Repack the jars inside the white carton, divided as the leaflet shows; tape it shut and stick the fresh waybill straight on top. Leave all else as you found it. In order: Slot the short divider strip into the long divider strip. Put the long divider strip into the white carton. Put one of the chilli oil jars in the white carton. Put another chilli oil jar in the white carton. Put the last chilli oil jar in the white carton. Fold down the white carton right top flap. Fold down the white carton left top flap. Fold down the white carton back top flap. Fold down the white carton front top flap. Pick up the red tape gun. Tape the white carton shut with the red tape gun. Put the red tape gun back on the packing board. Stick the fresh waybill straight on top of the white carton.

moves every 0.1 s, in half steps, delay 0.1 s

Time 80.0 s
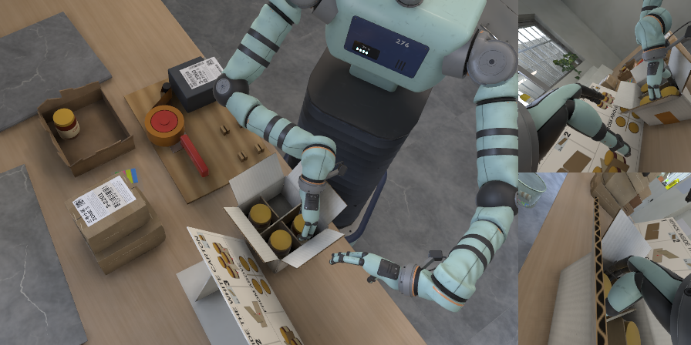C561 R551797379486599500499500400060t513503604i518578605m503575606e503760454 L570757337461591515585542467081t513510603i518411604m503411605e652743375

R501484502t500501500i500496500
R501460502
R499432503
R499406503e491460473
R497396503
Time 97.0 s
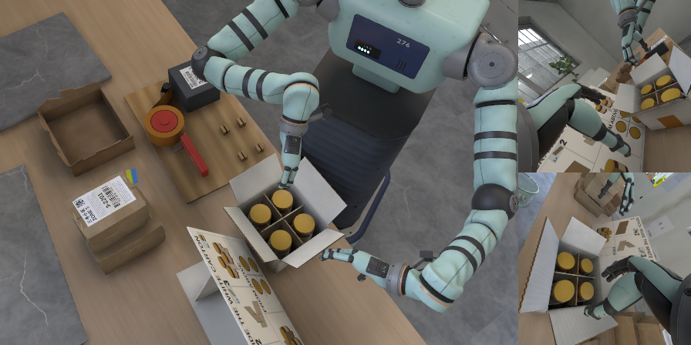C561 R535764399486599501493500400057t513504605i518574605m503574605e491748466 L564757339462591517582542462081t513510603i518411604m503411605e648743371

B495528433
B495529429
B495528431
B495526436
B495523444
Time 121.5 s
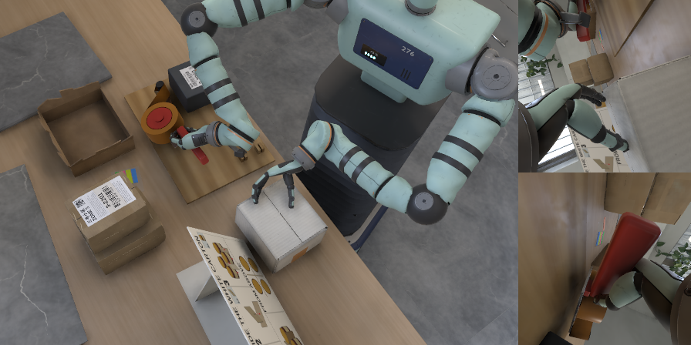C561 R472794442457558569415500447016t509524604i519551606m505555606e482730481 L532788389489556418599505490076t513505604i517417605m504417606e612748372

R515412487502490499500e496418489
R525424481501480496500e499442498 Lt505498501
R539432472498470494500t510533484e501464502
R553440463497460492500 Lt505497501
R560448459497454492500
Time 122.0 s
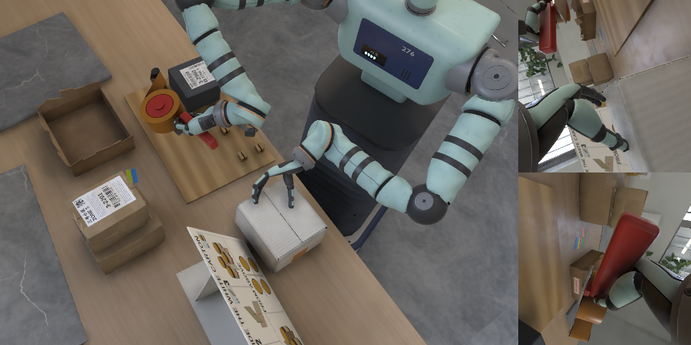C561 R479771436447562558427502432016t510524604i519551606m503554606e480709481 L532788389489556418599505490076t513505605i518417605m504417606e612749373

R562454458497452492500
R562458458497452492500
R560460459495452491500 Li503500500
R560460459495452491500e498508507 Lt505497500
R560460459495452491500e498510507
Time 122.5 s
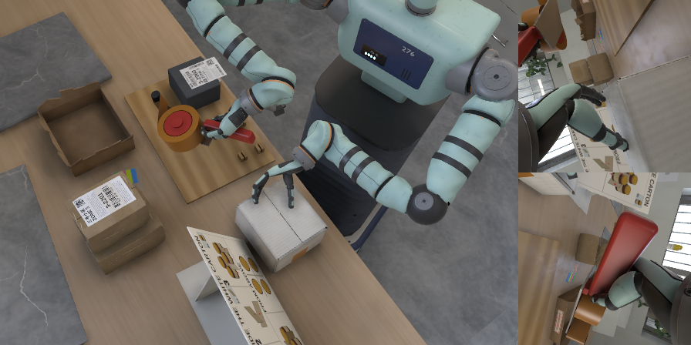C561 R493761425434568531461504408016t512524605i519551606m503553605e480708483 L532788389489556418599505490076t513505605i518417605m504417606e612749373

R561460456494452489500e499502504
R563458456494452487500e497494505
R564458453492454484500e500492500
R566460452493456479500
R566462451492460477500 Li503501500
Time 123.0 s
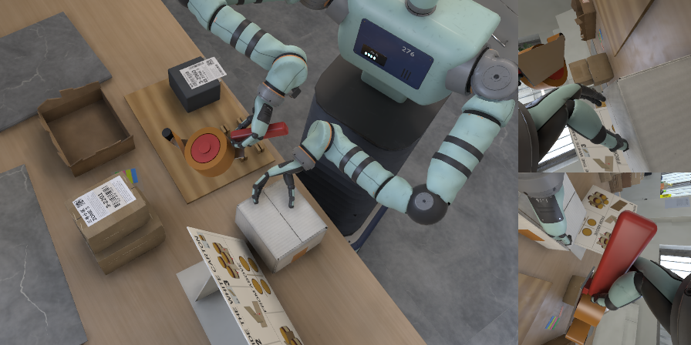C561 R510752412437577498505501400016t513523605i519551606m503553605e480708483 L532788389489556418599505490076t513505604i518416605m504417606e612749372

R564464451492464475500
R566464451492466471500
R567464448493468466500 Li503501500
R568466446494470464500
R570468443494470462500
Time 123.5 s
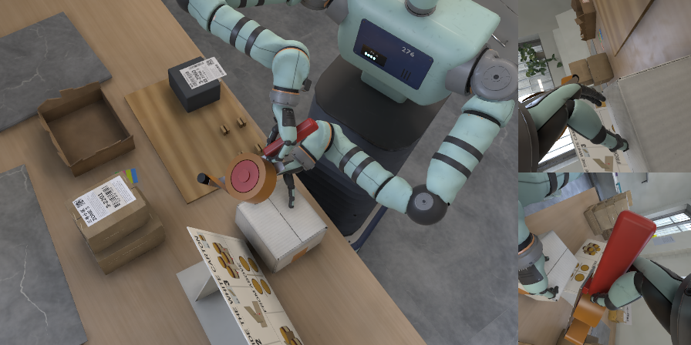C561 R528743397463590476536490407016t514523605i519551606m503552605e481708479 L532788389489556418599505490076t513505604i518416605m504417606e612749372

R568468444494472462500t505534484i497476489m501489495
R562470446496474461500 Lt505496501
R553474444499478460500 Li503502501
R542478444504482461500 Lt505495502
R533484441509486459500 Lt505494502
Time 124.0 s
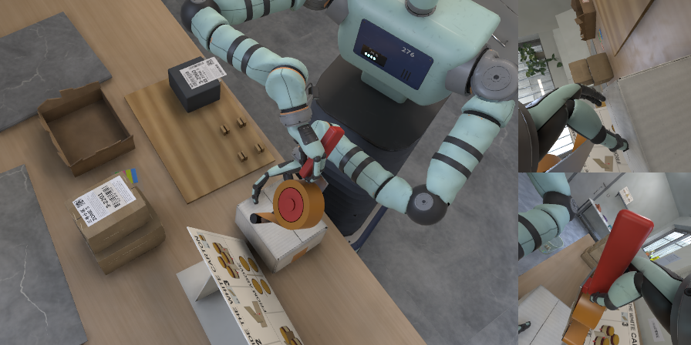C561 R546737382504596471551473419016t515523605i519551606m503552605e485714468 L532788389489556418599505490076t513505604i518416605m504417606e612749373

R525488435515488457500
R516492434521490455500
R509496434523494456500t502534484i497475488m501490495 Lt505495501
R507502439525496460500 Li503503501
R506506448522496465500
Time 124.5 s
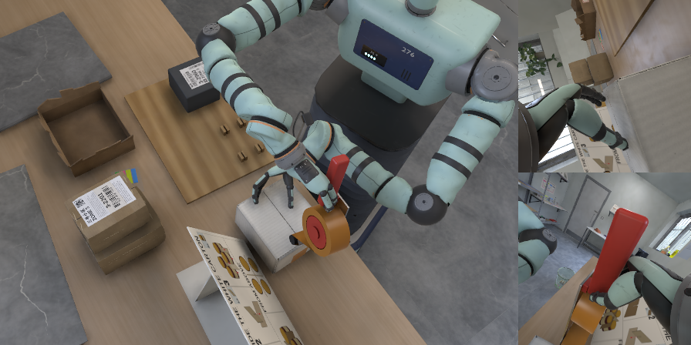C561 R553735365544589490548468419016t516524605i519552606m503551605e495721453 L532788389489556418599505490075t513504605i518416605m504417606e612749373

R505518458518498473500
R504532473513502483500 Lt505496500
R502544487508504491500t501533484
R501552496504504499500 Lt505497500
R502542499503504501500
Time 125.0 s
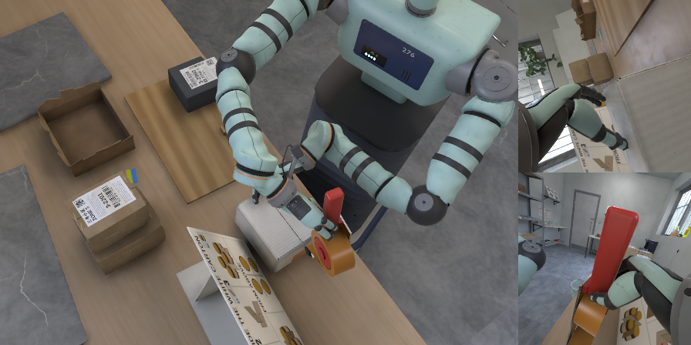C561 R555742355563578505542471414016t515524605i518552606m503551605e506728443 L532788389489556418599505490074t513503605i518416605m504417606e612749373

R503518501t500533485 Li503504501
hold
Lt505497501
hold
hold
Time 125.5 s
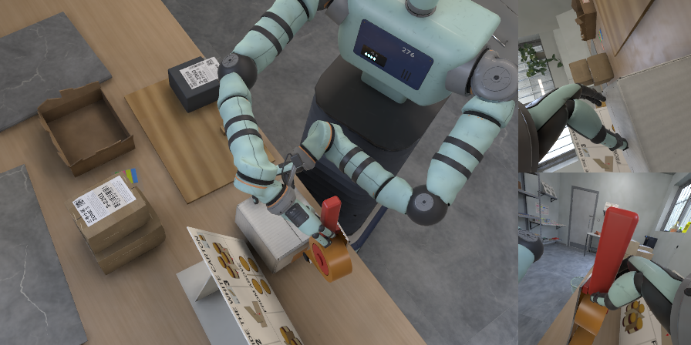C561 R555749355562578505541473413016t514524605i518552606m503551605e506731443 L532788389489556418599505490074t513504604i518416605m504417606e612749372

Li502504500
R499494503
R497494503t500533485
R499496503
hold
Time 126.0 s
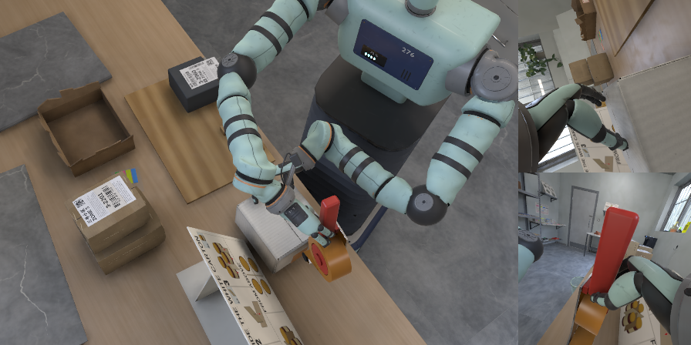C561 R555748355562578505541473413016t514524605i518552606m503552605e506731443 L532788389489556418599505490075t513504605i518417605m504417606e612749373

hold
R491502511510510505500 Li502504501
R482510521523520511500 Lt506496501
R479510526526522515500
R483506525526522515500 Li502504502
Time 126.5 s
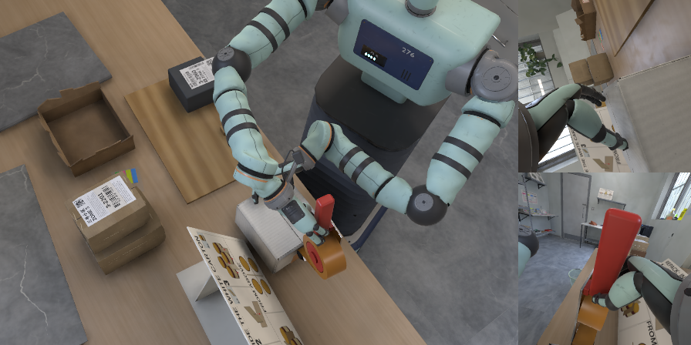C561 R551751358557581509532488406016t508524604i518551606m503554605e501727447 L532788389489556418599505490074t513504605i518417605m504417606e612749373

R491500516525520517500
R496492508522518516500t510533485i498478489m501485493
R496482506t513531487m501482493
R492472509504498505500t516529488m500480492 L499504498t506498500
R488468515498492501500e496482501 Li502505500
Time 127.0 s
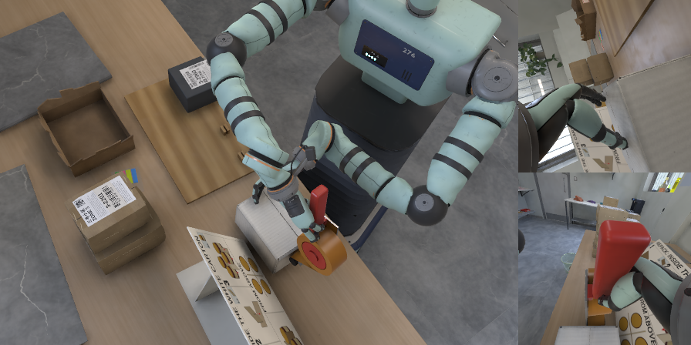C561 R550749360552584513521501402014t502527603i520549606m505559606e499719448 L532788389489556418599505490074t513503605i518417606m504417606e612749373

R487468517494490496500t518529487i497477488
R480474528489486491500
R471482539482480489500t519530486
R467490545480476490500
R467498547480476490500 Lt506497501
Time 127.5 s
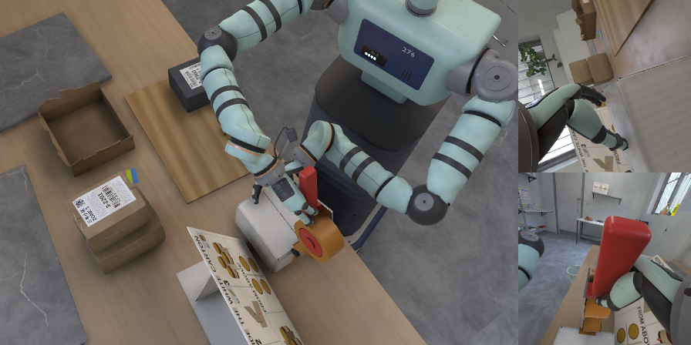C561 R545743368559580506534482408016t506526604i518551606m503557606e493725456 L532788389489556418599505490074t513504604i518417605m504417606e612749373

R470500544480476492500t517531485m501482492 Li502504501
R474504536484476495500 Lt506496501
R481504525486480496500t511535484i499477489m502489496
R486502522491484497500t505535484m502493498 Li502503501
R487502519
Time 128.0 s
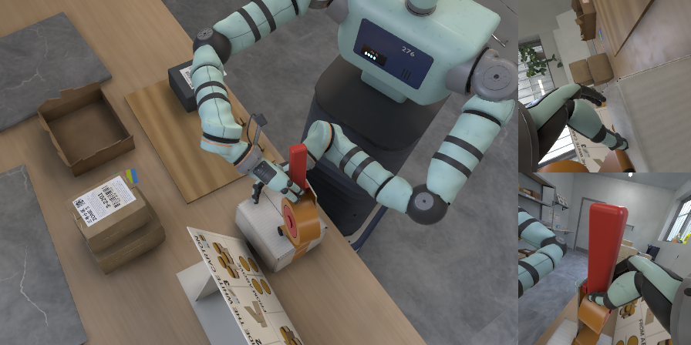C561 R539743376563578504548466419015t518522605i517550606m503549603e491733462 L532788389489556418599505490074t513504605i518418605m504417606e612749372

R491504516 L501500497t506496501
R494502513t502536483 L499488498i502503501
R496500508 L499478498
L499480498t503498500i500499500
Lt496503499i499497499
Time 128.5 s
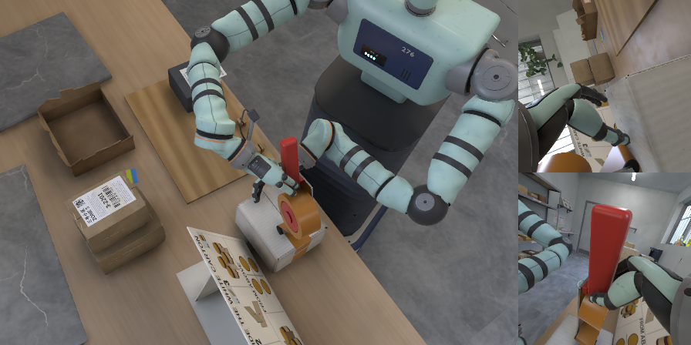C561 R536743379563577505550465421016t515522605i517550606m504550604e490734465 L532785389489556418599504489069t518500605i520420606m504417606e612748372

Rt504535484 Lt495504499i498497499
Lt495504499
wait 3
Rt503535484 L502498499
hold
hold
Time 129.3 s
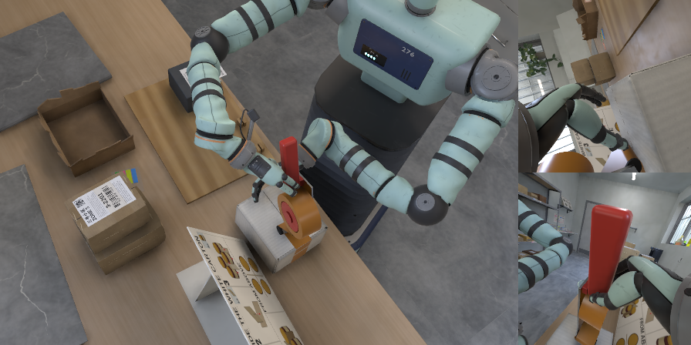C561 R536743379563577505550465421016t515522605i517550606m504551604e490734465 L532785389489556418599504490074t513504604i518417605m504417606e612748372

hold
R501500504 L511484521506508498500t500494500i500505500m500504500
R501500508 L520472546513520494500e506480485
R499500511500502500500 L512478568518532492500t500494500i500505500m500504500e499468484
R500498513t503535484 L501490578523540488500t500495500i500505500m500504500
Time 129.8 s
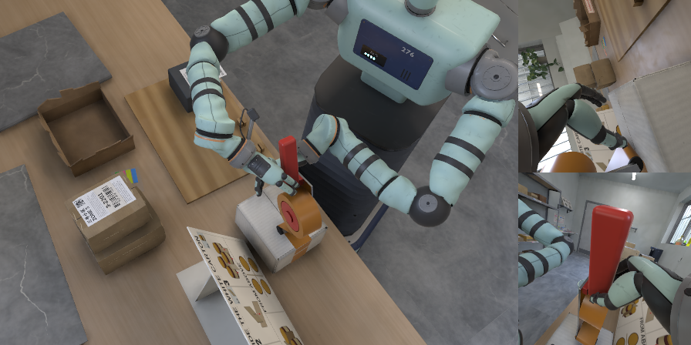C561 R536743380563578505550465421016t514522605i517550606m504551604e490734466 L534782394484560422598503483067t513500604i518421605m504420606e613746370

R494498519499502498500 L494500578518538490500t500494500i500505500m500504500
R484500527499504496500 L489510573507530496500i500505500m500505500
R478498535 L482526565491520503500t500495500i500505500m500505500
R472498543499502498500 L477536558475510513500t500495500i500505500m500505500
R469498546 L477546552462502519500t500495500i500505500m500505500e459552566
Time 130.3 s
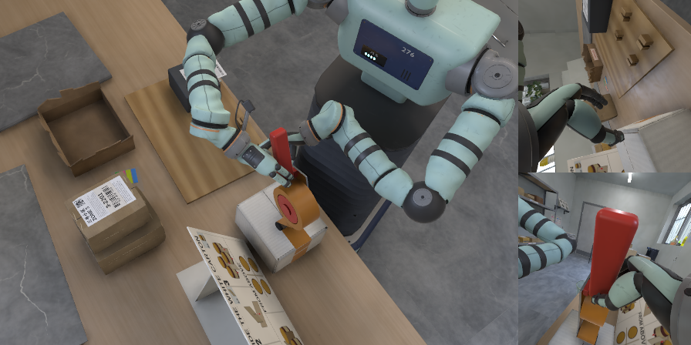C561 R532744387564576503547463419016t511523605i517550606m504552605e486736476 L530786415466565432589499454052t513492604i517429605m504427606e606747376

R470498548499500498500 L477546544459496522500t500496500i500505500m500505500e462550574
R471498546 L486528528473498515500t500496500i500505500m500505500
R471498546 L497508511490500508500t500496500i500505500m500506500
R470498544499500498500e489494544 Lt500496500i500505500m500506500
R470498544e491496543 Lt500496500i500505500m500506500
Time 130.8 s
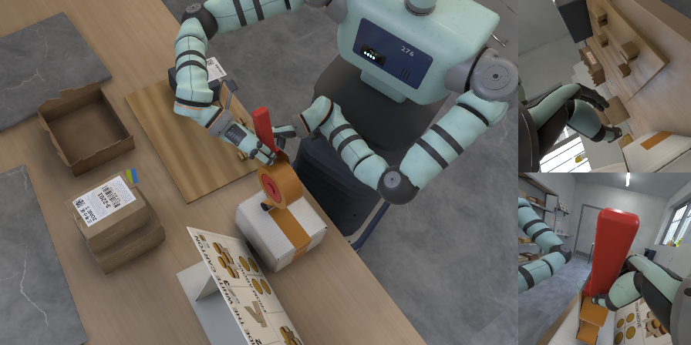C561 R523744400565576501545462419016t511523605i517550606m504552605e482735489 L525794422460542419590500456038t513486604i517436605m504434606e601754387

R471498546499500498500e497506541 Lt500496500i500505500m500506500
R473498545497500499500e501518535 Lt500496500i500505500m500506500
R475500540492496496500e507530527 Lt500496500i500505500m500506500
R481498532487494494500e512538517 Lt500496500i500505500m500506500
R485496524484496491500e516544511 Lt500496500i500505500m500506500
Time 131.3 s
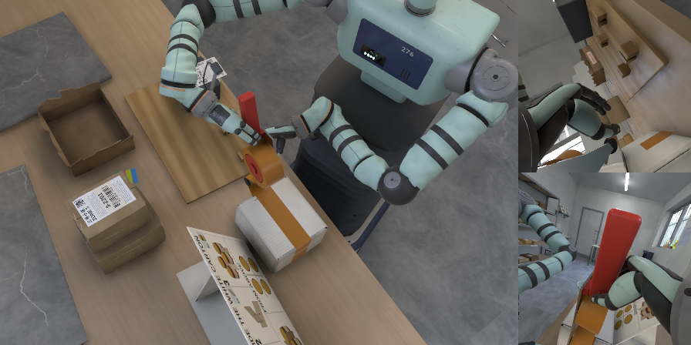C561 R515745411567574499545458421016t513523605i517551606m504552605e482739498 L525794422460542419590500455026t513481604i517443605m504442606e601754387

R486496522484496491500e520546508 Lt500496500i500505500m500506500
R487498523485498488500e522548508 Lt500496500i500506500m500506500
R489498523485498488500e523544507 Lt500495500i500506500m500506499
R494498513489498493500e515528501 Lt499495500i500506500m500506499
Lt499495500i500506500m500506500
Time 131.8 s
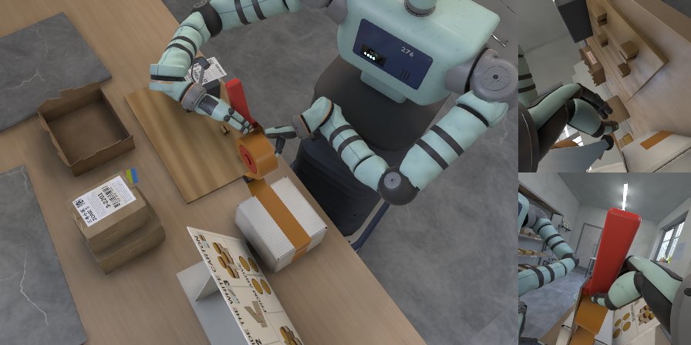C561 R511745417573567491542444429016t513523605i517552606m504552605e488751502 L525794422460542419590500455012t513476605i517451606m504451606e601754386

R504496499499500498500 Lt500495500i500506500m500505500
Lt500495500
Lt500495500
L503496501t500495500
Lt500494500
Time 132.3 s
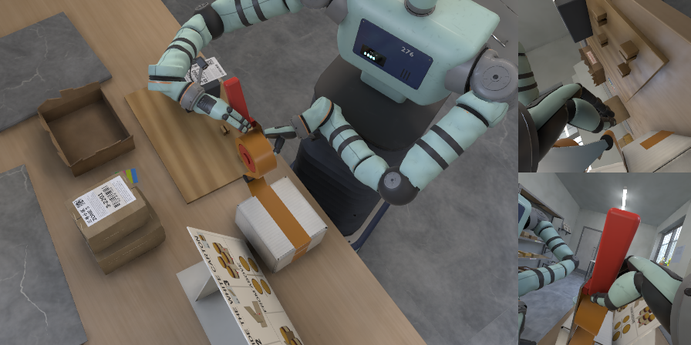C561 R510745417574566490542443430016t514523605i517552606m504552605e488752502 L525794422460542419590500456000t513469605i517459605m504458605e601754387

R506496500 L504496501t501495498i500503499m500502499
L504496501t501493497i500504498
R504494501 Lt501497498i500502499
L503496501t501495499i500502499
Lt501495499
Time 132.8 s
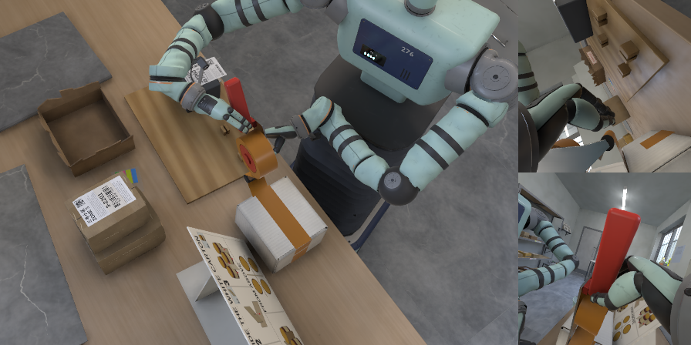C561 R511745417574566490542443430016t514523605i517552606m504552605e488752502 L525793422460542419590500456000t512467604i518460605m504459605e601754386

R504502492497500499500 L491496491496494501500
R505516477497502497500 L467498471492484503500
R506518475t502534484i499475488 L452498457491478503500t501495498
R504508486 L453496448489480504500e475490521
R503498497498500501500 L475494449493486504500e486484503
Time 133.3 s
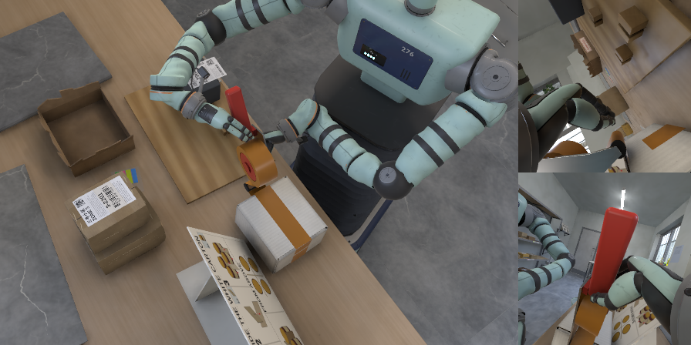C561 R511749413575565489540442430016t514523605i519551606m504552605e490754498 L516794413471536411595499468000t512467605i518460605m504459605e597754391

L504492454497494503500
R499498509495500497500 L521494461t501496499i500499500
R490508520492500494500 L522498472
R484518528489500493500 L515504482
R481530532487500492500e523536513 L508510491t500497499
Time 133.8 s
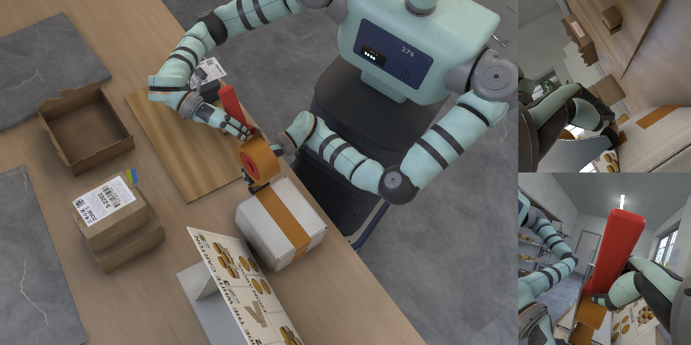C561 R509750415576563486539438432016t512523605i520551606m504552605e491756500 L519793404472534410596500471000t513466604i518459605m504459605e600752386

R484536527489500493500e527540506 L504516494t500492497i499508497m500504499
R491534518492500494500i497477489 L504518494t502480490i498515492m500508496
R503516503500500500500 L505512496t504470483i497522487m501511494
R519488481515500512500 Lt505471483i496522487
R528470465525498519500
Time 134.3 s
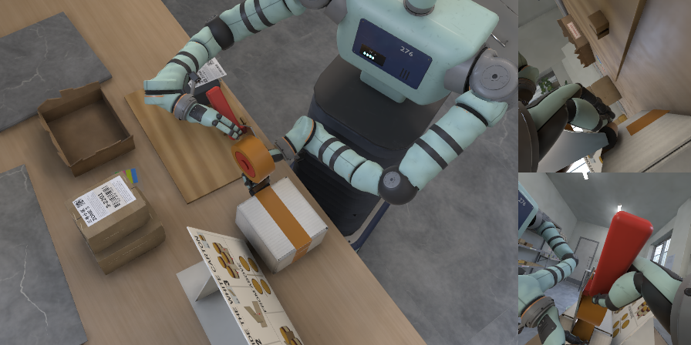C561 R507757418577561484538435434016t510523604i517551606m504553605e495762502 L519798404473534410596500471000t511460602i517464603m502460605e601754386

R531466460528498520500 Lt506476486
R528470463528500522500
R522476472528502520500t508534484i499476488m499489495
R513484483517502513500 L511496520
R505486496501502504500 L525496555e499522523
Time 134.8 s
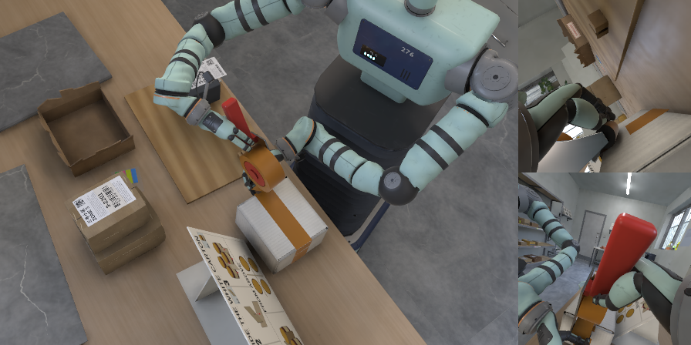C561 R513752410566575501547460421016t510523604i518551606m503553605e488751494 L520798405473534410596500471000t511459602i518464603m502460605e601755387

R498482507492500496500 L540492575504506499500m502511494e504524520
R495470516489500493500 L555482576508516497500t504489495i498508496m502505497e518514496
R487450523492500494500 L551470563511524496500t504488494i499507496e516494478
R479424532495500497500t504534484m501492496 L530460545515528493500t504485493i498508495m501506496
R482430529 L511464526513522494500t504482491i498511494m500508496
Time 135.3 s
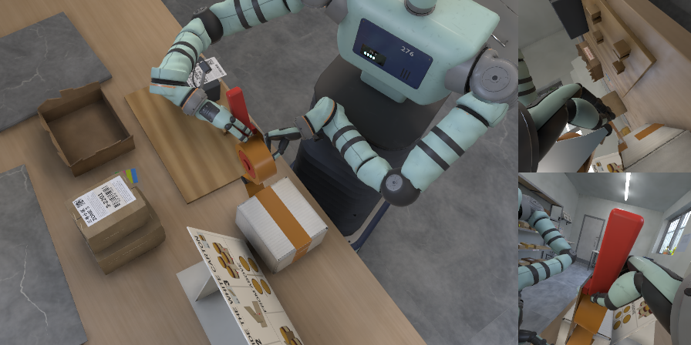C561 R510744414569572496545453424016t514523605i518551606m502551605e487750497 L530793422462541417591500458000t511460602i517463604m504459605e603758387

R492464515 L504480511t506475485i498517490m500511493
R499488504 Lt505478487i498514492m500510494
Lt504486492i499509495m501506496
Lt502494496i500504498m499504498
R508504497497500497500 L490500495496496501500t500502500i502498501m498501500
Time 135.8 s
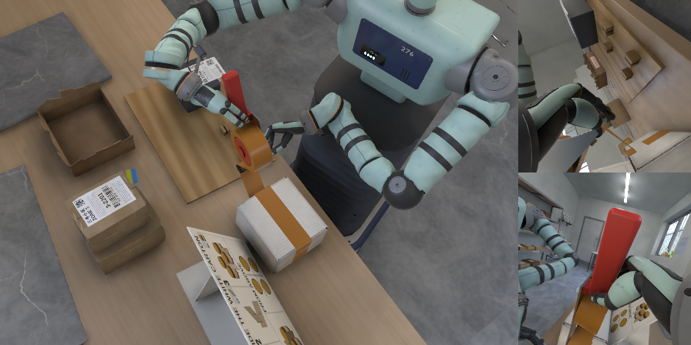C561 R508738417569572496545453424016t514523605i518552606m503551605e485745499 L530790424457546422588500452000t511459602i517463603m504458605e603754384

R512518492494498494500 L466506482493488504500t500504501i502497502m500500501
R513530487489498493500 L454512469491480505500t500504501i501497502
R512536485487500492500t502534484 L454512463491478505500i501498501e476502529
R511532488489500491500 L458506457491480505500t499503500e475494521
R510524492489500493500 L463500451491484503500e481490513
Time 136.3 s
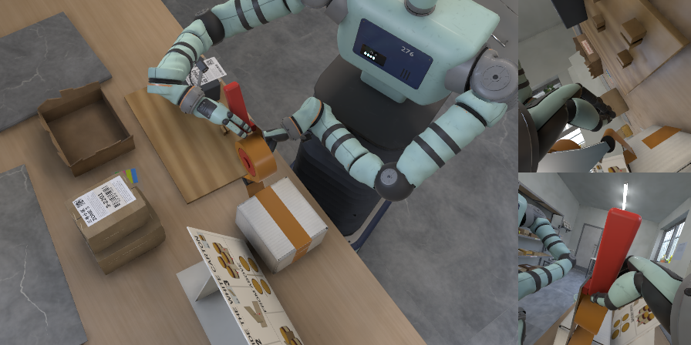C561 R511747413574567491542444429016t514523605i518552606m503552605e490754497 L519793415470538412594500467000t511461602i520461605m503459605e598755391

R508516497489500493500 L480498452492490503500t499503500e493488498
R504508501492500494500 L507496458e508488480
R499506509494500496500 L521496463e518492471
R489510518492500496500 L522498472e515494476
R482520527492500494500 L515502482500498500500
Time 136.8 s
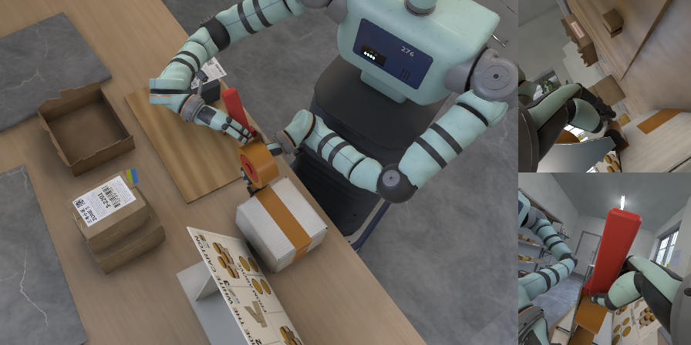C561 R510751414577562486539437433016t512523605i518551606m503552605e493759499 L519794404473535410596500471000t511462601i520461605m503459605e600753386

R479528532489500493500 L506506492i501501499m499500500
R482532529489500493500 L505512496t499500500i500504498m500502499
R490530520492500494500e517522507 L505516496t500500501i499504498m500503499
R494528515494500496500e520526497 L505516496m501503499
R496526512494498496500e526528489 L505516496t501500501
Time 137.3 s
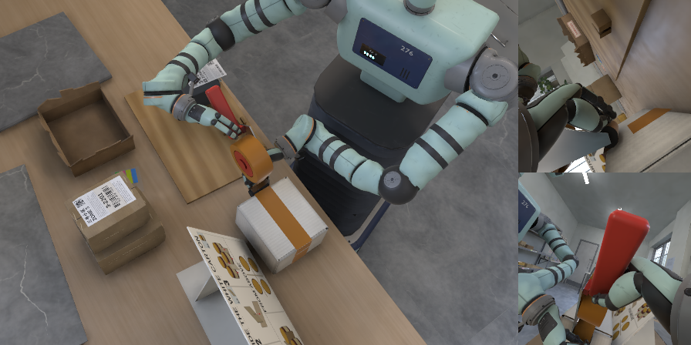C561 R505760421581555480534428439016t511523604i518551606m503553605e498765503 L519798404474534410596500472000t511460601i520463603m502458606e601754387

R498518507495498497500e521522487 L505510496i498502500
Re508510493 L504502499
L504498499t501500500i498503499
Lm501504498
Lt502499501i498504498
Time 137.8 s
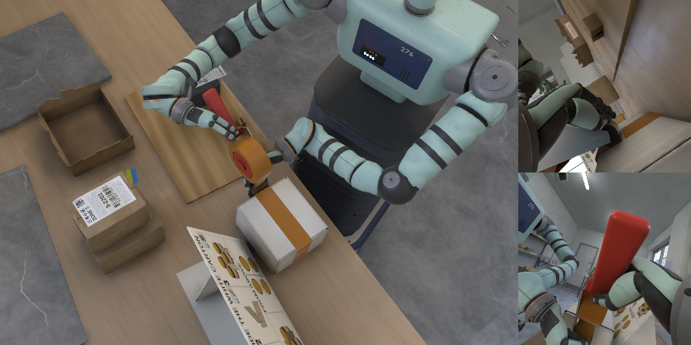C561 R505763422582554480534426441016t510523604i518551606m503553605e500769501 L519800404474535410596500472000t511460602i519462604m502458606e601755387

R510488492506500506500
R520474478520500515500
R527466466528500520500 L503494497
R531464460528500522500
R532468462528502522500t508534485i498477489m501490496 L504494499
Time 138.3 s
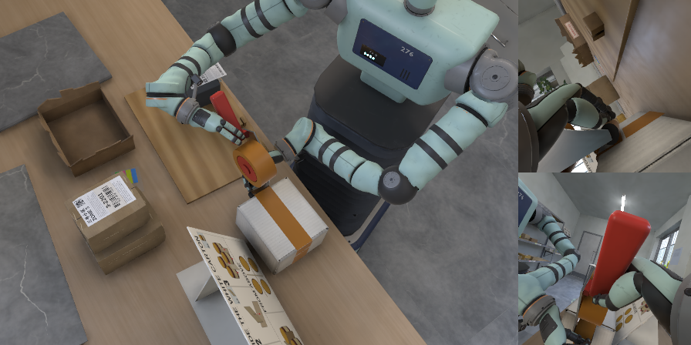C561 R509758416574567491543443430016t510523604i518551606m503553605e495763497 L519799404474534410596500472000t511459602i519462604m503457606e601755387

R530474463526502521500 Lm501505498
R527478466523500518500 L505496496
R524482471522500516500
R515486482 L511496515
R504488499497500499500 L526494552e499520523
